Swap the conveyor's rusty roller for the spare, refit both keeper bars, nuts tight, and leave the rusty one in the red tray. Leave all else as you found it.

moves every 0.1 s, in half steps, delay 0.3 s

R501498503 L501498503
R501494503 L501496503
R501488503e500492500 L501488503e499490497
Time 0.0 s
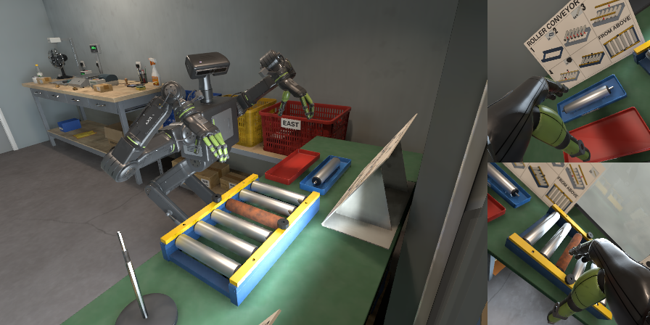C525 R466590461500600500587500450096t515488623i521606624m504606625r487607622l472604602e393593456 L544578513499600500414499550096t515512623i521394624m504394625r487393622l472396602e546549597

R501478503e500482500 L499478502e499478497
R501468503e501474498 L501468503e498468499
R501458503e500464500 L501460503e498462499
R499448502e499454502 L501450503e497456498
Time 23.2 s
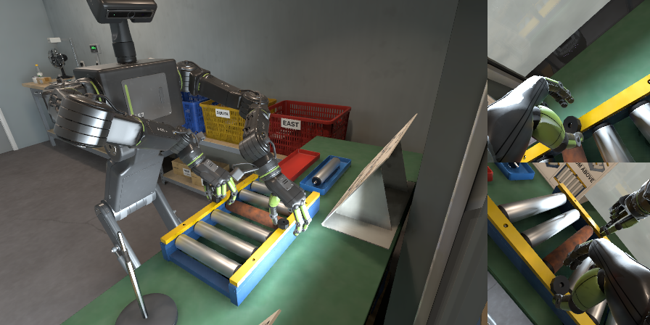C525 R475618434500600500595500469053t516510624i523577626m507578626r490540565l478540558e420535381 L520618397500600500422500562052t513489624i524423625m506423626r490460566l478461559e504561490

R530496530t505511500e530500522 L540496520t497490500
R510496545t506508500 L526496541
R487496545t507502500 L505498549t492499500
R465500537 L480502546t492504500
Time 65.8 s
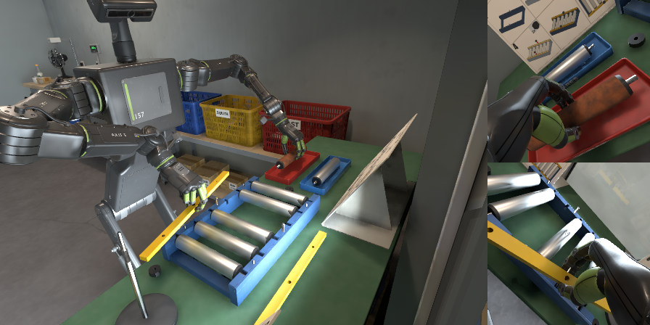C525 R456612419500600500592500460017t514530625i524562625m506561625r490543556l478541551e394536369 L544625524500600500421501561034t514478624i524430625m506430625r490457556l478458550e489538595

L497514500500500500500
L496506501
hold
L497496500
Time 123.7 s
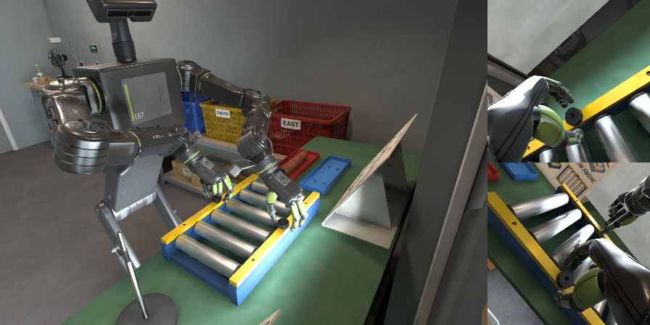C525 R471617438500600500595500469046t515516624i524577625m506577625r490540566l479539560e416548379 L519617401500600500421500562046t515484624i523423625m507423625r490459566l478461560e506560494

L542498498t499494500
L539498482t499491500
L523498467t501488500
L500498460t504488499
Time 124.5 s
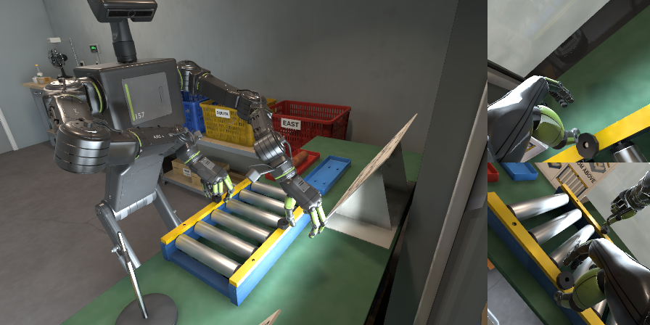C525 R472617438499600500595500469046t515516624i524577625m506577625r490540566l479539560e416548379 L528618394499600501421499562041t511479624i523423625m507423625r490459566l478461560e502560487

R500498503 L481500537t501509501e522502531
L494500545t497511501e524500535
L493500540t494511501e520500533
L490498533t490511501
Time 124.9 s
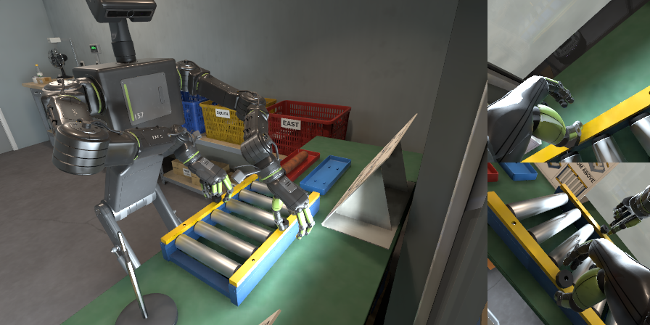C525 R471617437500600500595500469046t515516624i524577625m506577625r490540566l479539560e416548379 L520618394500600500422500562036t521474623i523423625m507423625r490459566l478461560e502560487

L493496520t491506500
Lt497500500
Lt500497500
L497498500
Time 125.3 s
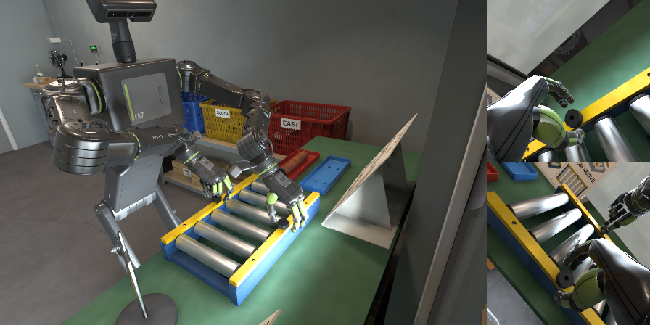C525 R471617437500600500595500469046t515516624i524577625m506577625r490540566l479539560e415548379 L519618401500600500421500562049t516486624i523423625m507423625r490459566l478461560e506560493

Lt501498500
hold
R498498501500476500500e487480490 L498496501500476500500
R497498502500434500500 L498496501500434500500
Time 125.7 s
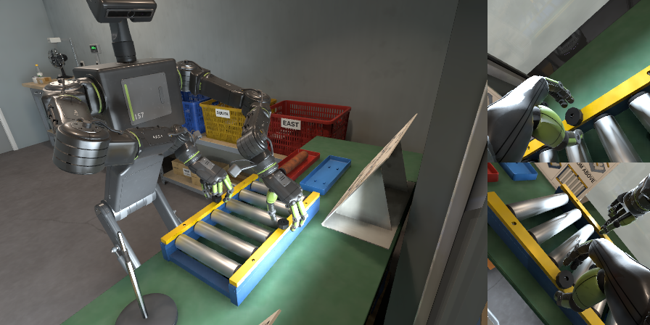C525 R471617437500600500595500469046t515516624i524577625m506577625r490540566l479539560e416548379 L518618401500600500421500562047t515485624i523423625m507423625r490459566l478461560e506560494

R497496500500428500500t500505500i500495500m500496500 L497498500499426498500t500495500i500505500m500505500
R496496498500460497500 L496498501499460498500
R498498501t500505500i500495500m500496500 L498498504500488500500t500495500i500505500m500505500
Rt500504500i500495500m500496500 Lt500496500i500505500m500505500
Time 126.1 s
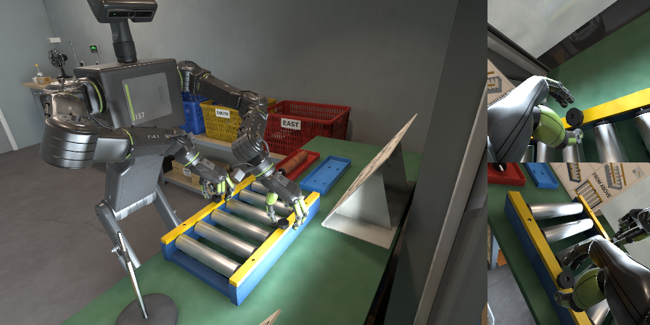C525 R471617438499600499600501497046t515517624i524577625m506577625r490540566l479539560e412544376 L518617401499600500407499536046t515484624i523423625m507423625r490459566l478461560e503561489

Rt500504500i500495500m500496500 Lt500496500i500505500m500505500
Rt500504500i500495500m500496500 Lt500496500i500505500m500505500
Rt500505500i500495500m500496500 Lt500496500i500505500m500505500
Rt499500500i500495500m500496500 Lt500501500i500505500m500505500
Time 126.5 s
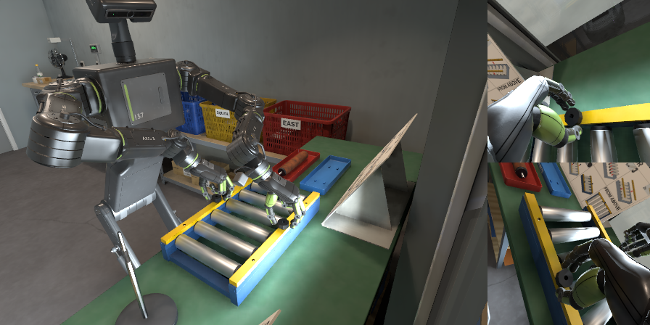C525 R471617437500600499600500508033t515523625i524570625m506572625r490540566l479539560e409541375 L518617402500600500403500526033t515478624i523430625m507430625r490459566l478461560e500562486

Ri499500500m500496500 Lt500501500i500501500m500502500
Rm500496501 L498498501t501489497i499505498m499504498r500500499l501500499
Rm500496501 Lt502477494i499510497m499509496r500500497l501500497
Rt501510498i500495499m500498499r500500499l500500499 Lt503470490i498514495m499513494
Rt501518496i499491498m500495497r500500497l500500497 Lt503472491r500500497l501500497
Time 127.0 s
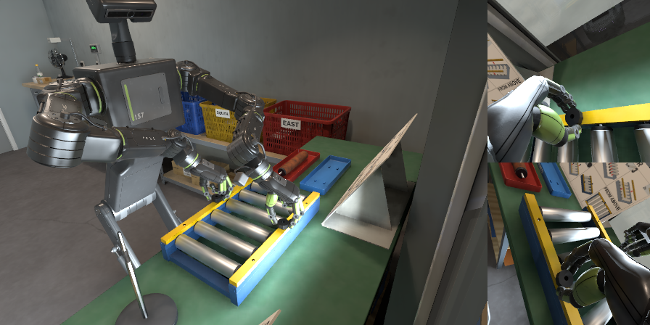C525 R471617437500600499600500508027t515524625i524565626m506566625r490540566l479539560e409541375 L518617402500600500403500526027t515477625i524435626m507435626r490459566l478461560e500562485

Rt502523493i499488497m500491495l501500497 Li498515495r500500497l501499497
R498498501500524500500t501520494i499490497r500500497e512506506 L500496500500524500500
R501500502500566503500t501520494i498489497r500500497l501501498 L500498500500566500500r500500497l500500498
R501500502500596503500i498489497m499490496l501500498e559550541 L500498503500598500500l500500498e545490566
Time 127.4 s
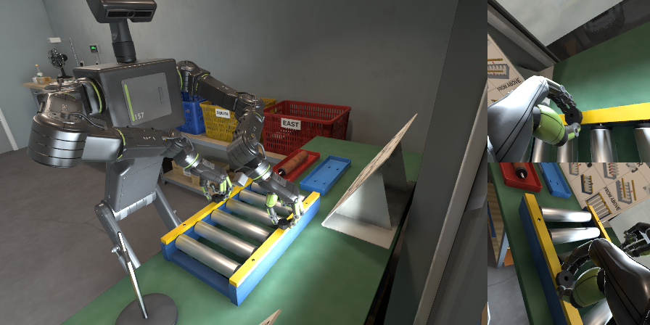C525 R471617437500600499600500508024t515526624i524565625m506565625r490540565l478539558e409541375 L518618402500600500403500526023t515474624i524435625m506437625r490459563l479461557e500562485

R501498502498604501500t502522494i498489497m499490496r500500497l500500498 L500498503500606500500t501472490r500499497l500500498
R501498502497596500500t503526491i498487496m499488495l500500498e561550557 L498498501500598500500e530482545
R500498500500584500500t504529490i498486496m500487495r500501497l500500498 L496498501498584501500t495473490r500499498l500499498
R500498500500574500500t505529490l500501498e538536546 L496498501498574501500
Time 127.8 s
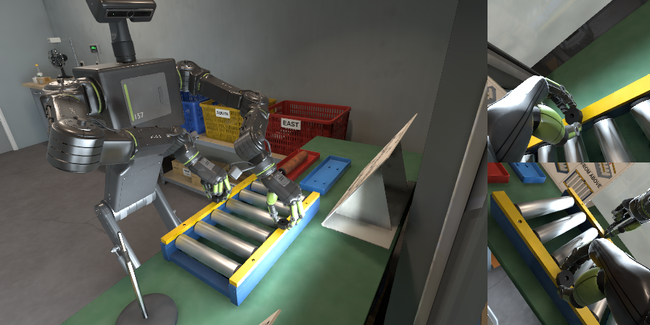C525 R471617437499600500594501467023t514527624i524564625m506565625r490540561l479540555e416547379 L518618402500600501422499563022t518474624i524435625m505438624r490460560l479461554e506561494

R498498501498560501500t506529490l500501498e534516537 L496496501497560500500t490474491r500499498
R498498501498534501500m499487494r499501499 L497496502499534498500
Lt488474491m501510496r499499499l500499500
L498496501500504500500t486475491i498516495
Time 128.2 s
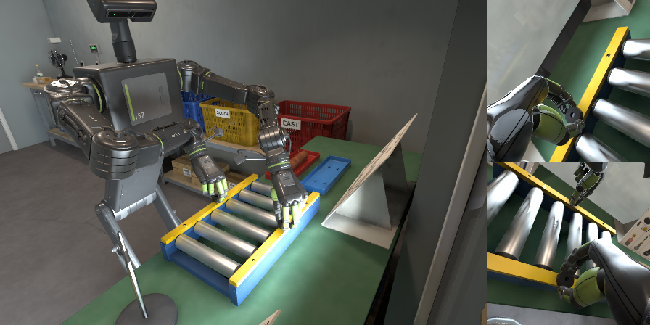C525 R471617437500600501556501417022t513526624i524562625m507565625r491541558l479540553e426557390 L518618401500600500475500597021t523472624i524435625m505438624r490459557l479460551e511558501

Rt506528491i497488496m499487495r500501499l500501499
Rt505521494i498491497m499491497 Lt485474490
Rr500501499
R498500501500502500500m500491496 L497498502500504500500t483474490i498515495
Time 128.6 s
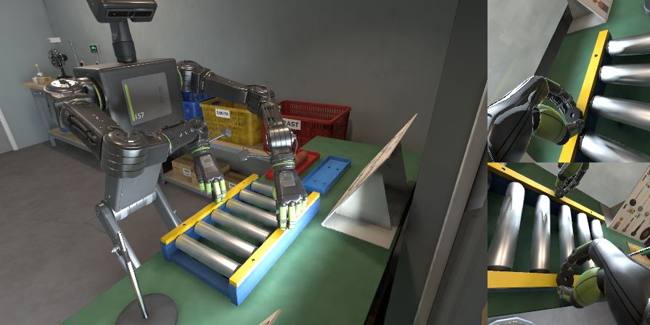C525 R471617437500600500543500410022t514526624i524563626m506565625r490542557l478541552e429558393 L518617401500600500488500599021t524472624i524435625m506438624r490458556l478459551e511558501

R500500500500522500500t505524492i498489496m500489495e515490513 L497498502502526499500
R500500500500550500500t505527491i498487496m500488495e532478528 L498498504502552499500
R501498502500548500500t505529489i497486495m500487494e528480527 L498498504500550500500
R501498502
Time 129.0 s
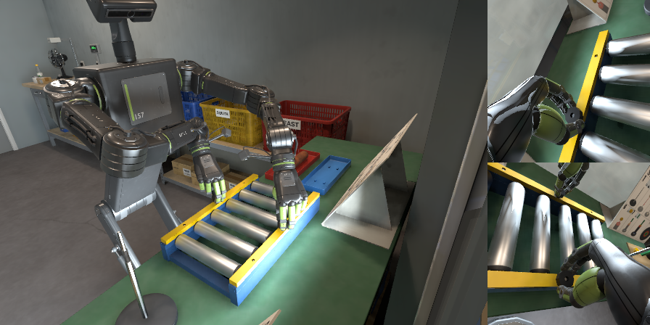C525 R471617437500600500543500410023t515526625i524563626m506565625r490543556l478542551e429558393 L518617401500600499489501599021t523472624i524435625m506438625r490458556l478458551e511558501

R501498502500506500500 L498498504500510500500
Rt506529490
hold
Rt505528490i498487495m499488495 Lt487475491m500510496
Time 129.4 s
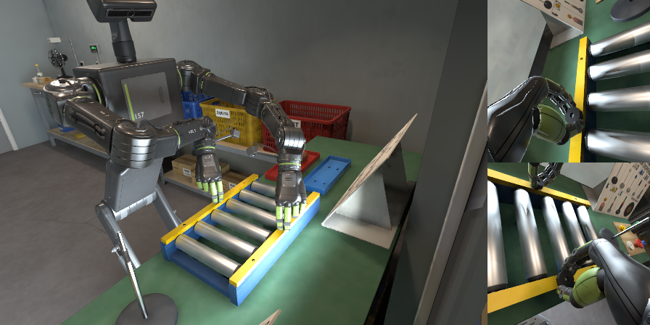C525 R471617437500600500517500402022t515527624i523563625m507565625r490543556l478542551e434555397 L518617401500600499515501599021t523472624i523435625m506438625r490458556l478458551e509559498

Rt502514497i499494498m499494498 Lt493489497i500507498m500505498
Rt500499500i500501500m501500500 Lt500501500i500499500m500499500
Rt500498500i500502500m501502500 Lt500503500i500498500m500497500
Rt500496500i500504500m501504500 Lt498505500i499496500m500495500
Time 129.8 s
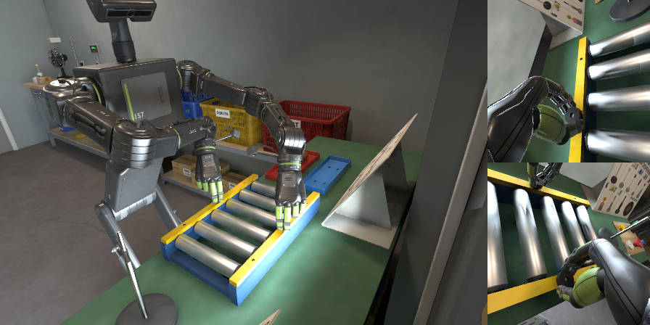C525 R471617437499600500517500401022t515527624i523563625m507564625r490543556l478542551e434555397 L518617401501600499516501599021t523472624i523435625m506438625r490458556l478458551e509559498

R498500501t501492500i500510500m500509500r500499502l500499502 Lt495509500i500492500m501489500r500501502l500501501
Rt501494500m499509500r500499504l500499503 Lt493507500i500492499m501490500r500501504l501503503
Rt500497500i500505500m499505500r500497505l501497504 Lt494504500i501496499m501494500r501503505l501502505
Rr500499506l501499505 Lt495501500r500501506l501501503
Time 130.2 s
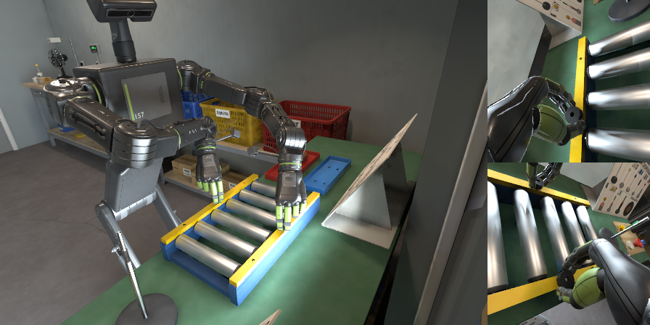C525 R471617437500600500517500401028t515524625i523566625m507567625r490543556l478542551e434555397 L519617401501600499517501599027t524475624i523431626m505435625r490458556l478458551e509560498

R498498501500482500500t500501500m500499500 L497498500500482500500i500501500l500500502
R498498501500454500500r500501503l500500503 L497498500500454500500t498499500r500499503l500500502e507500515
R497496500499434498500r500500502 L498496501500434500500r500500502e502518516
R496496501500424500500r500500502l500500502e474456459 L496496501500424500500r500500502l501500502e492530506
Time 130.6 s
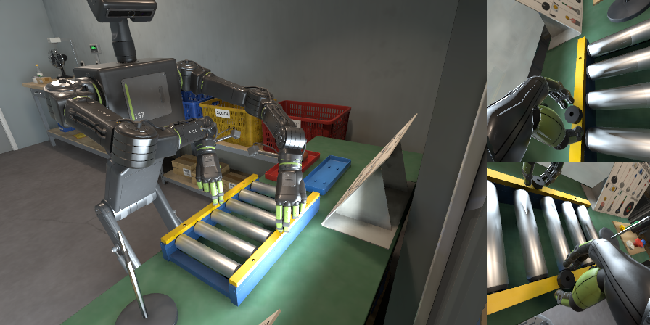C525 R471617438500600500517500401042t515518625i523574625m506575625r490540561l479539555e434555397 L518617402500600499517500598042t517481624i524425625m506425625r490460562l479461555e509560498

R496496501500420500500 L497498500500420500500
R497498500502414499500r500500501e453454448 L499496498499414498500l500500502
R497500500502410499500 L499498498500406500500
R497498500502404499500e438452449 L497498500500402500500l500500501
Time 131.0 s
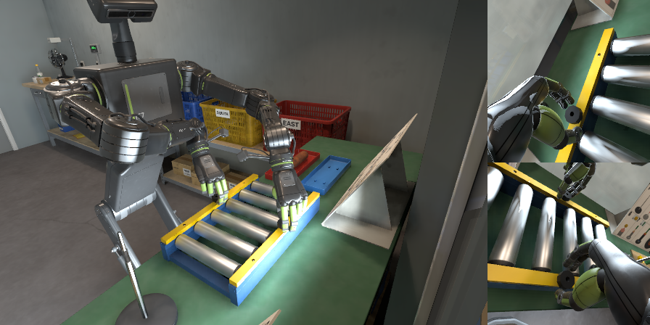C525 R471617438499600500557500418040t515519625i523574625m506574625r490540565l478539558e430548391 L518618402500600500475500597040t515481624i523425625m506425625r490460565l479461558e509562501

R496496501502400499500 L497496500500400500500
R496496501502420499500 L496496501502418499500
R498496501502458499500 L496500501502456499500
Re496486498 L498500504
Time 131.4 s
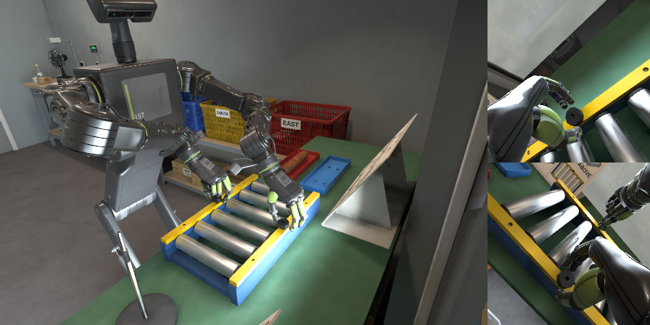C525 R471618437499600499596501472040t515519625i523574625m506574625r490540566l478540559e419538381 L519618401499600500420499560040t515481624i523425625m506425625r490460566l478461559e505565494

R502498503
Rt500505500i501495500m500495500 Lt500496500i500503500m500504500
L500498503
Rt500505500i500495500m500495500 Lt500496500i500503500m500504500
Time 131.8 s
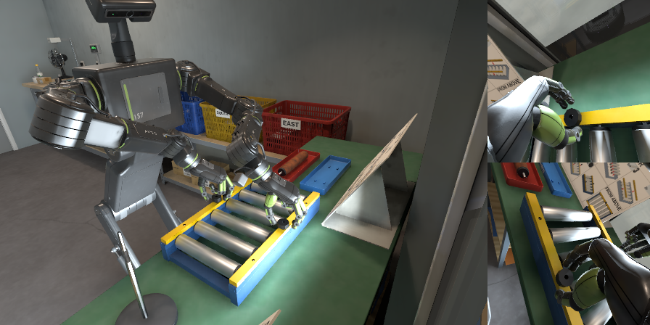C525 R471617437500600499600500509040t515519625i523574625m506574625r490540566l478540559e413533377 L518618401500600500403500526040t515481624i523425625m506425625r490460566l479461559e498566486

Rt500505500i500495500m500495500 Lt500497500i500503500m500504500
Rt500504500i500495500m500496500 Lt500497500i500503500m500504500
Rt500505500i500495500m500495500 Lt500502500i500503500m500504500
Rt500505499i499498499m500498499 Li500503500m500504500
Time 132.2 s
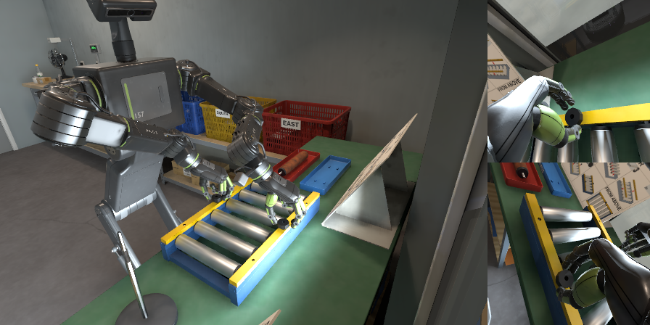C525 R471617437500600499600500508031t515524625i524569625m506569625r490540566l478540559e413532377 L518617401500600500403500526034t515477624i523428625m506429625r490460566l479461559e498565486

Rt501516495i499493497m500494497r500500498l501500498 Li500503500m500504500
Rt502526491i498488496m500489495r500500497 Li500503500m500504500
Rt503528490i498487496m499487495l501500497 Li500503500m500499500
Ri498486496m499487495r500500497 Li500503500m500499500
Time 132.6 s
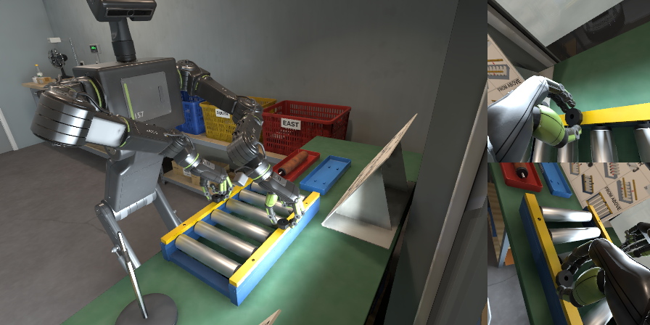C525 R471617437500600500600500508026t515526625i524566626m506566626r490540566l478540559e413532377 L518617401500600500403500526030t515478624i523432625m506434625r490460566l479461559e498565486

Rr500500497l500500498 Lt500499500i500499500m500501500
Rr500500497l500500498 Lt501493499i500502500m500505499r500500499l500500499
Rt503528490r500500497l500500498 Lt501483497i499506498m500509497r500500497l501500498
Lt502476494i499511497m499512495l501500497
Rr500501497l500501498 Lt501482495i499508497m499509496r500500497
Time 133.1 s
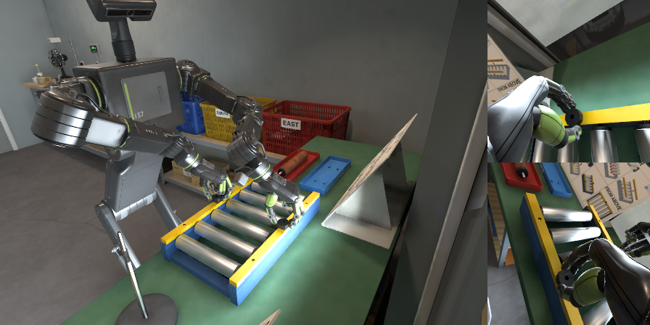C525 R471617437500600500600500508023t515528624i524565625m505566625r490540562l479540556e413532377 L518617401500600500403500526029t515478624i523435625m506435625r490460566l479461559e498565486

R500498503500520500500 L498498501500520500500t501482495i499510497m499511496r500500497l501499497
R501498502500562500500e529538518 L498498501500562500500r500500497
R501498502498594501500r499501499l500501498 L498498501500594500500t501479494i499511497m500511496r500500497l500500498
R501498502498608501500e567552552 L498498501500608500500t498476492i498512496m501512495r500499497l500500498e543490566
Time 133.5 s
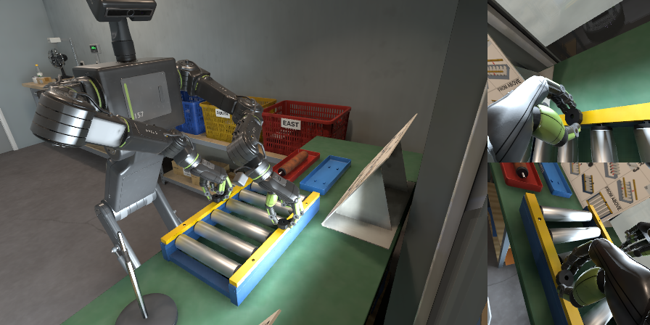C525 R471617437500600500600500508023t515528624i524565625m505565625r490540559l479540553e413532377 L518617401500600500403500526023t515474624i524435625m506437625r490460563l479461557e498565486

R501498502498604501500 L498498501498604501500t494474491i498514495m501512494l500500498e535476549
R500498500497590500500r500501499 L498500501498590501500t490476491r500499497l500499498
R500498500497580500500 L496498501498580501500t485477492i498515495
R500498500500560500500 L493498500500562500500t480477492m501509496r500499498l500499499
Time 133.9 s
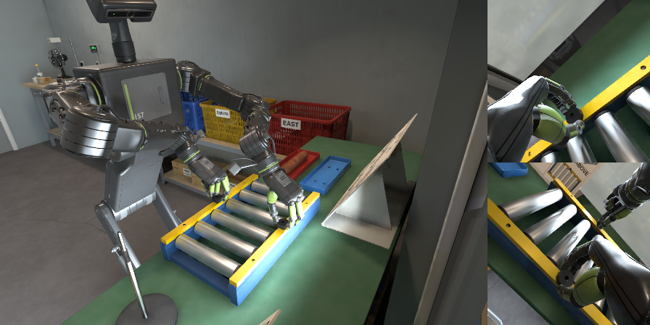C525 R471617438499600500587501451022t514527624i524564625m505565625r490542557l478541551e422542383 L518617401500600501434499576021t524473624i524436625m505439625r490460559l479460554e506565497

R499498498500528500500 L491496502500532500500t476478492i499516495l500499499
Rt510528490m500487495
hold
hold
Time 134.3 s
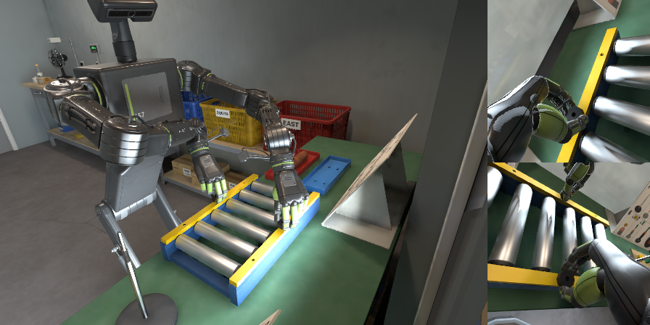C525 R471617438499600500547501412022t510528624i524563625m506566625r490542556l478541551e431551392 L519618401500600500484500599016t534469622i522435625m505443624r490458557l478459552e509562501

R499498498500530500500t511528490e512506516 L490500500501534502500t484475491m500508496r499499500
R499498498500558500500e522512529 L490500500503560500500
R500498500500546500500 L488500501501548502500
Rt512529489 L484500505t511485495i499519495m499508497
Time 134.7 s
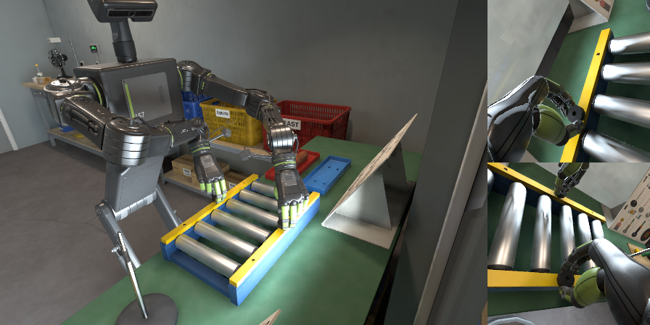C525 R471617438499600500544500410022t511528624i525564625m506566625r490543556l478541551e431552393 L520617402501600499488501599021t522473624i523433625m506442625r490458556l478459551e510562501

R497498500499506498500 L482500509m499509497
Rt515529489i497489496 L483500511504504502500i499518495m499510496
Lt510488496i498519494m499511495
hold
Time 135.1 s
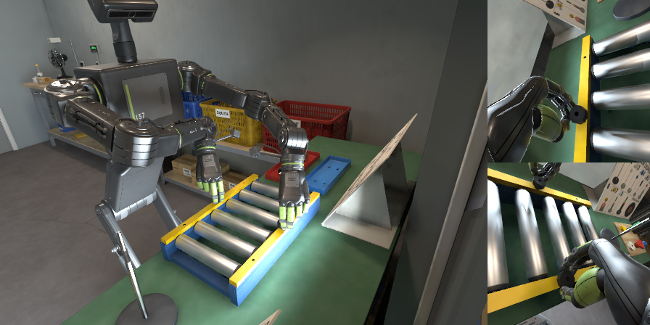C525 R471617438499600501518501402022t509527624i525563625m506565625r490543556l478541551e434554397 L520617400501600498516502599000t506456618i522436625m506446623r490457556l478459551e508562498

Lm500511495
Rt516529489i497488496 Lt509496499i499513495m501505497r500500501l500500501
Lt508512503i501501498m501491500r500500504l501501503
Lt507524505i502491499m500481501r500501506l501502507
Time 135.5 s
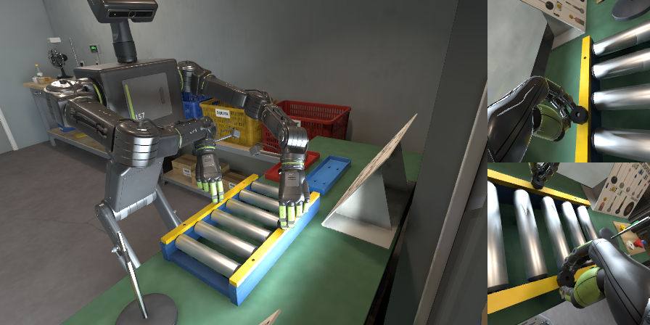C525 R471617438500600500517500401022t510527624i524564625m506565625r490543556l478541551e434554397 L520617400502600498516502599000t508455619i522436626m505446624r490457556l478459551e508562498

L483506511502502503500t507527505i502490499m500482501r500501504l500501505
Lt510527505i501490500m500488501r500501503l500501502
L495512506t510522503i500496500r500500502l500500502
Rt514528489i498485495 Lt503506501r500500502
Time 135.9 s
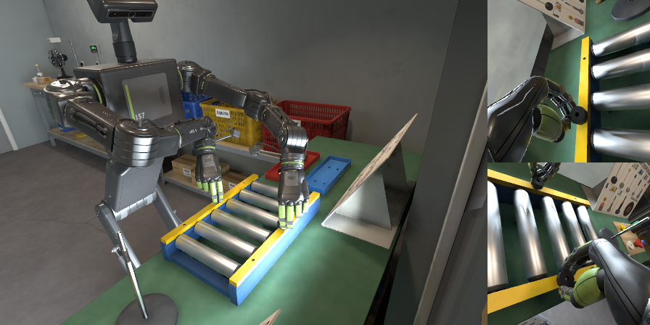C525 R471617438500600500517500402022t512527624i524564625m506565625r490543556l478541551e434554397 L520616400502600498517501599004t507456619i523434626m506441624r490458559l478459553e508562498

L498500501501496502500t499497500i500501500r500500502
L498498501500472500500t497494500i500501500l501500501
L498498501502444499500t498495500e503510518
L500498503500428500500r500501501
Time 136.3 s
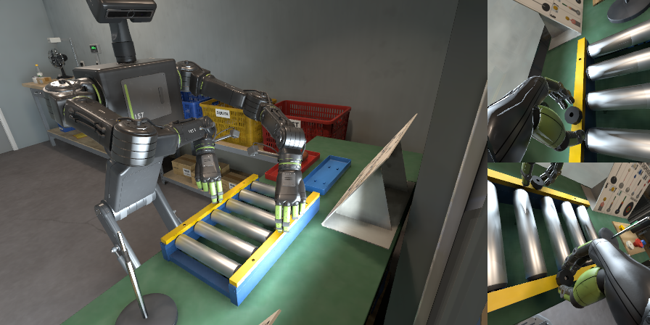C525 R471617438500600500517500402022t513528624i523565625m506565625r490543556l478541551e434554397 L518617402500600499518501598047t518487625i524425625m506426625r490458563l478461558e508563498

Rt515529488i497485495 L500498503500422500500
L498496501500418500500r500501501
L497498500500412500500
L499498498500410500500
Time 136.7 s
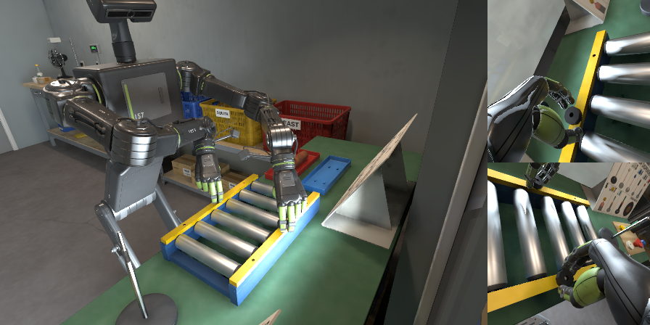C525 R471617438500600500517500402022t513528624i524565625m506564625r490543556l478541551e434554397 L518618402500600500484500599041t515481625i524426625m506425625r490459565l479461559e509564501

L499498498499438498500
hold
hold
L500498503t500495500i500505500m500504500
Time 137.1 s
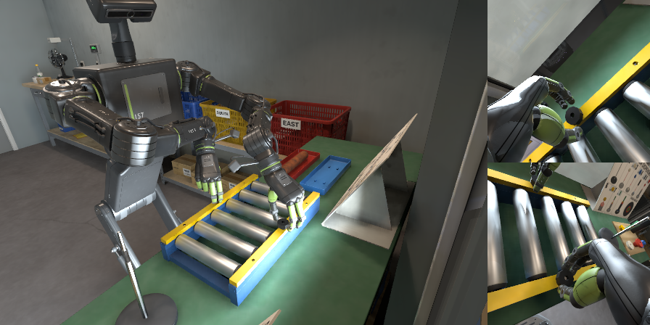C525 R471617438500600500517500402022t514528624i524565625m506564625r490543556l478541551e434554397 L518617402500600500429500570040t515481625i524426625m506425625r490460566l479461559e505566496

hold
Lt500495500i500505500m500505500
Lt500498500i500505500m500505500
Lt499500500i500505500m500505500
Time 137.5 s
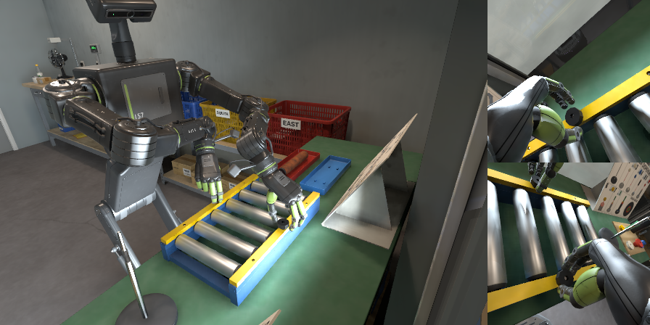C525 R471617438500600500517500402022t514528624i524565625m506564625r490543556l478541551e434554397 L518617401500600500421500562038t515480625i524427625m506426625r490460566l479461559e504567494

Li500505500m500505500
Li500505500m500505500
R503498500500502500500 Li499500500m500505500
Lt500497500i499502500m501500500
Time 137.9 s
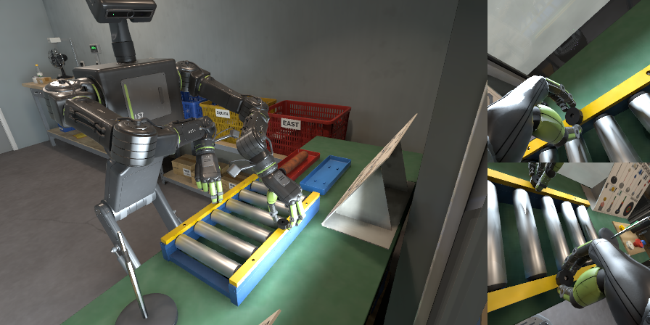C525 R471617438500600500517500402022t514528624i524565625m506564625r490543556l478541551e434554397 L518617401500600500421500562030t515477625i524433625m506432625r490460566l479461559e504567494

Lt501487497i499506498m500503498r500500499
Lt502478494i499511497m500508496r500500497l500500497
Lt502478494i499511496m499509496
L498498501500502500500t501478494i498512496m499510496r500500497l501500497
L498498501500520500500r500500497l501499498
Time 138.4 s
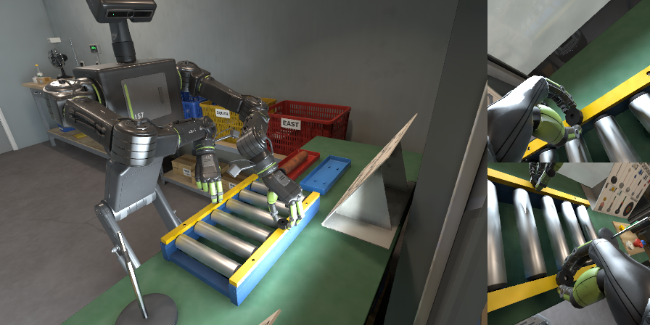C525 R471617438499600500517500402022t514528624i524565625m506564625r490543556l478541551e434554397 L518617401500600500422500562026t515477625i524435626m507436625r490460566l479461559e504567494

L500498503500540500500t501477493m500510496l501499498
L500498503500532500500t501474492i498514496m500511496r500500497l500500498
L498498501498514501500t500472490i498516495m500511495l500500498
Lt500472490r500499497l500500498
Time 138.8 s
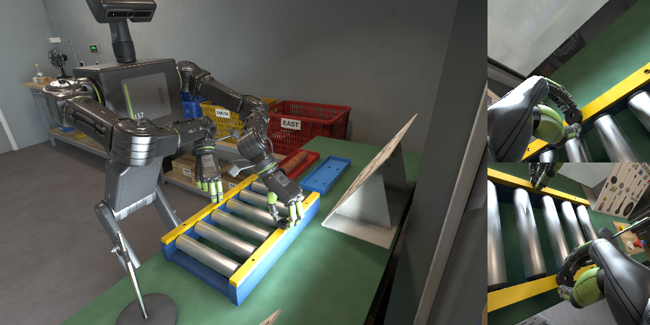C525 R471617438499600500517500402022t514528624i524565625m506564625r490543556l478541551e434554397 L518617401500600500425500566024t516475625i524436625m506437625r490460562l479460556e505567495

Lt499472490i498517494l500499498
R503498500500504500500e503492500 L497498500500504500500r500499498
R503498500500530500500e515486516 L497498500500528500500
R503498500500556500500e525474526 L497498500500554500500
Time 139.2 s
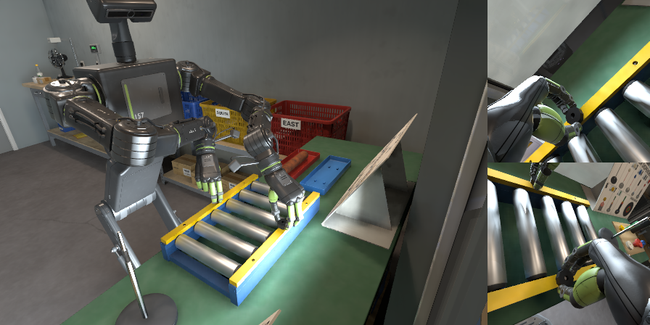C525 R471617438499600500517500402022t514528624i524565625m506564625r490543556l478541551e434554397 L519617402500600500436500576022t517474624i524436626m506438624r490460559l479460553e506567498

R503498500500546500500 L497498500500546500500t498473490r500499499l500499499
hold
R502498499500506497500 Lt494473491m500508497r500499499
hold
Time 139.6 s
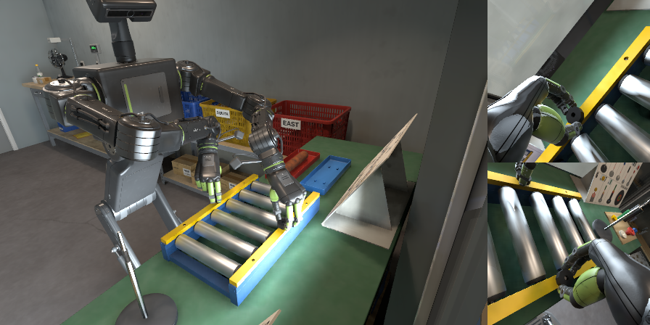C525 R471617438499600500498500400022t514528624i524565625m506564625r490543556l478541551e437551400 L519618402500600500451500587021t519473624i524435626m506440624r490459557l478459552e508565500

hold
R502498499500534500500e511482511 Lt492473490r499499500
R503498498500560500500e509512518
R503498498500546500500
